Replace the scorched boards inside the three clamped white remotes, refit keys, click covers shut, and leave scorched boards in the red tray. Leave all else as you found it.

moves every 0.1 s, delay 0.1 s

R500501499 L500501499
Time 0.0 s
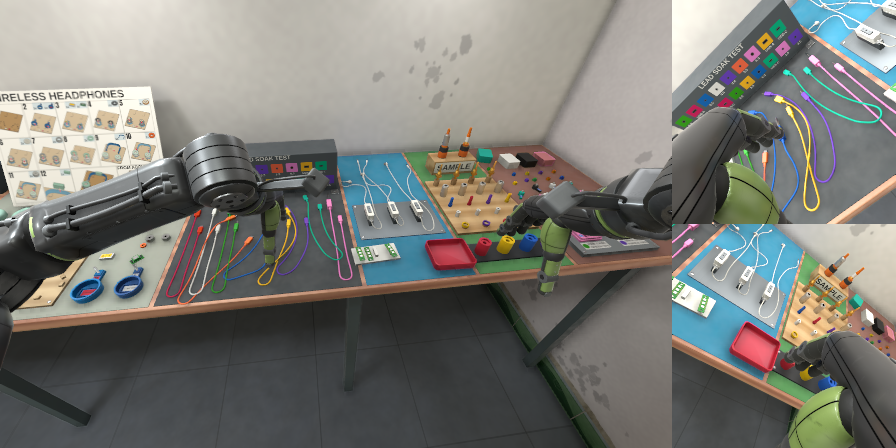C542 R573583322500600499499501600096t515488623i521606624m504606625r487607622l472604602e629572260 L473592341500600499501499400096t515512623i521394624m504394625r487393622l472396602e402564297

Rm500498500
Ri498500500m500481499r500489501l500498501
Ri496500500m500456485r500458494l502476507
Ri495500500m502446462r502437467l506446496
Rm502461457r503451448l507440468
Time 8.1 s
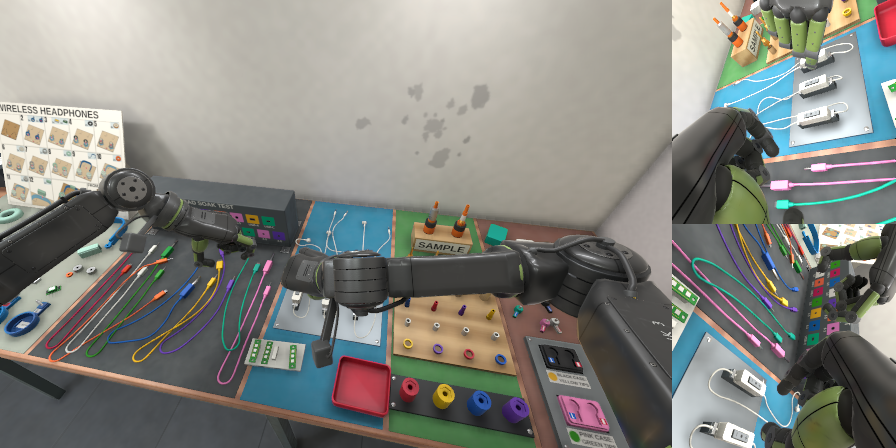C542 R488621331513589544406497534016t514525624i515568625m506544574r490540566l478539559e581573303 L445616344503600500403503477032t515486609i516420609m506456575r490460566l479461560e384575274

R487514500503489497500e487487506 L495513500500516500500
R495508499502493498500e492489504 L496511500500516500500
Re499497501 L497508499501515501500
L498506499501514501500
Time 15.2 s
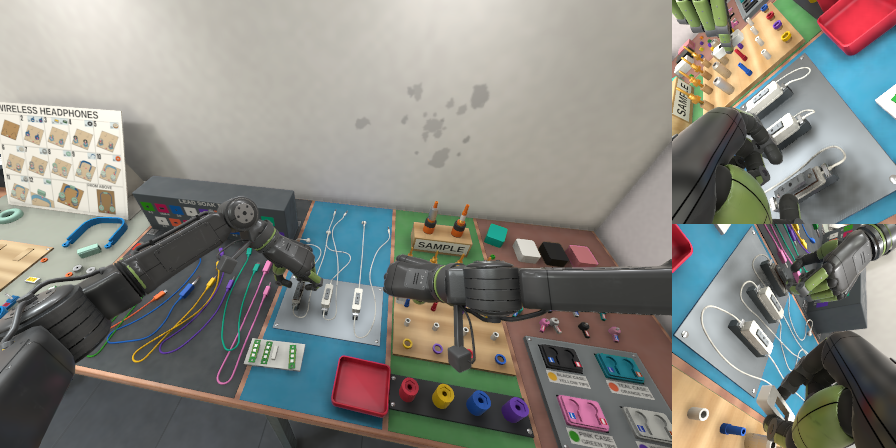C542 R535626334516586547405500532006t515532624i515560626m507545562r490543556l478542550e618555279 L480639344503600499402503519017t517475606i517431608m506457574r490460566l479461560e410588291

hold
L500502499500500501500t501495500i500505500
L500505499
L500506499i501505500e510500506
L500508499t500498500i501505500e510500506
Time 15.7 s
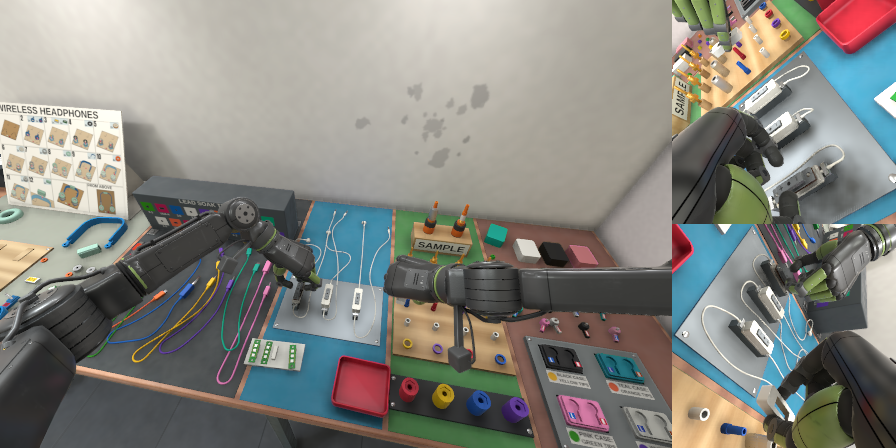C542 R535626334516586547405500532006t515532624i515560626m507545562r490543556l478542550e618555279 L479640345502600499402502519011t517472606i517434608m506457574r490460566l479461560e411588291

L500506499i501505500
L500504499t500498500i500505500
L500502498t500497500i500505500
Lt500496500i500505500
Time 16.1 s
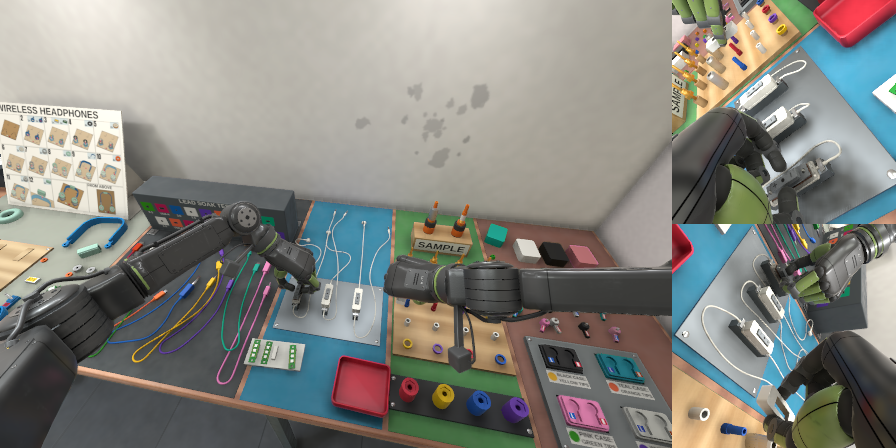C542 R535626334516586547405500532006t515532624i515560626m507545562r490543556l478542550e618555279 L480642345502600499402502519006t517469606i518440608m506457574r490460566l479461560e411588292

Lt500496500i501505500
Lt500500499i500501500
Lt501499498i501503498m500500499r500500499l500500499
Lt501497498i501504497m500500497r500500497l500500497
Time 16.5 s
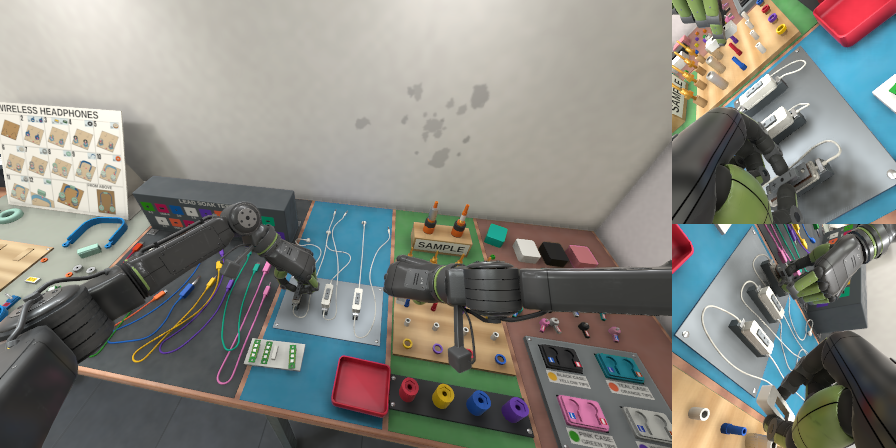C542 R535626334516586547405500532006t515532624i515560626m507545562r490543556l478542550e618555279 L480642345502600499402503519002t517467607i519443609m506457574r490460566l479461560e411588292

Lm500500497l501500497
Li500504498m500500497r500500497
Lm500500497r500500497l501499497
L500500499t500497498m500500497r500500497
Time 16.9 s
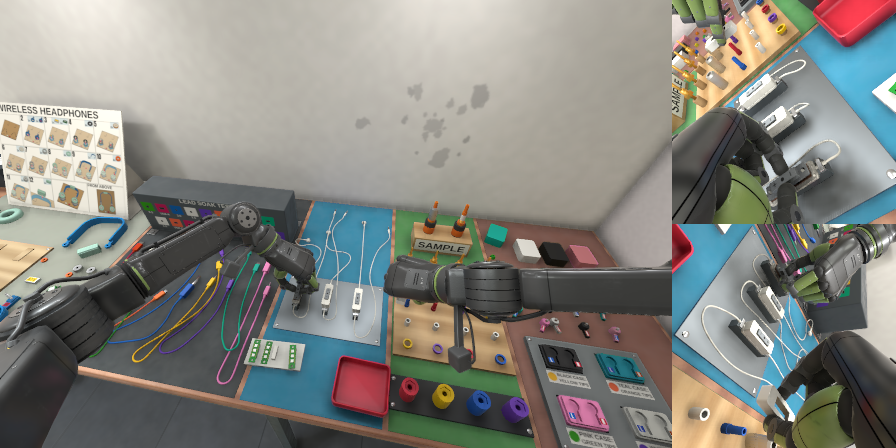C542 R535626334516586547405500532006t515532624i515560626m507545562r490543556l478542550e618555279 L480642345502600499402502519001t518467606i519443608m506457571r490460563l479461557e411588292

L500498499
L500496498i501505498m500500497r500499497l500500498
L500493498
L500491498
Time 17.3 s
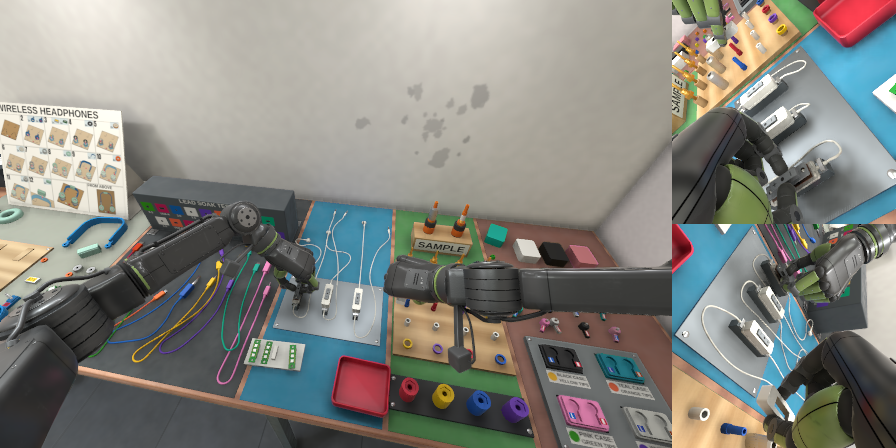C542 R535626334516586547405500532006t515532624i515560626m507545562r490543556l478542550e618555279 L480642345502600499402502519001t518466606i518443608m506457567r490460560l479460554e411588292

Rt501507499i502491497 L504492498i501505497m500499498r499499499l500499499
L512496496
L522499494
L531500493500501500500
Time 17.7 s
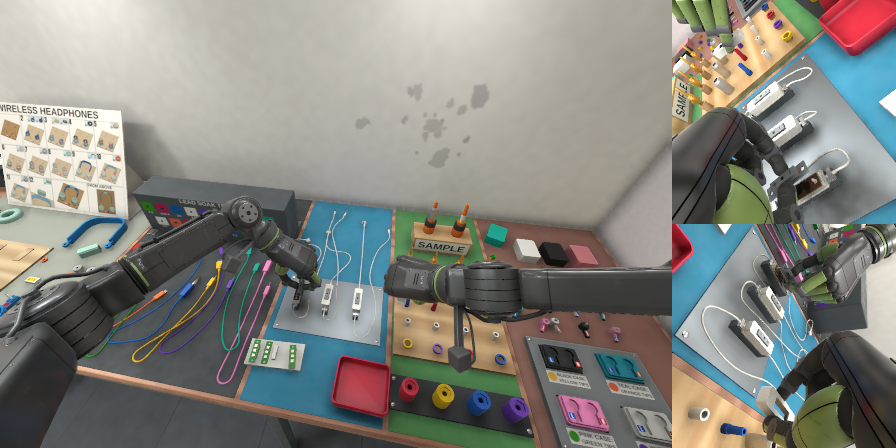C542 R535626334516586547405500532006t515531624i516559625m507545562r490543556l478542550e618555279 L482639345502600499402502519001t518466606i519443609m506456565r490459558l479459552e412587292

L533500492
L528500493
L518501495
L507503497
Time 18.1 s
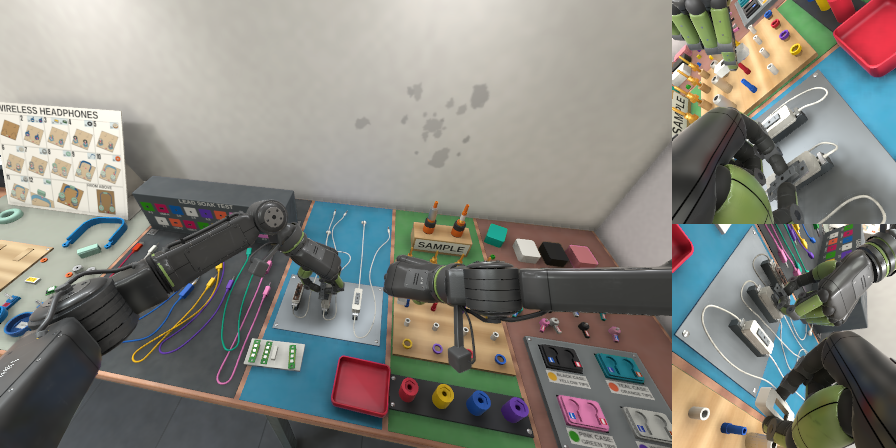C542 R535626334516586547405500532006t515531624i516559625m507545562r490543556l478542550e618555279 L495639342502600499402502520002t518466606i519443609m506456564r490458558l479459552e419588295

L500504498
hold
hold
hold
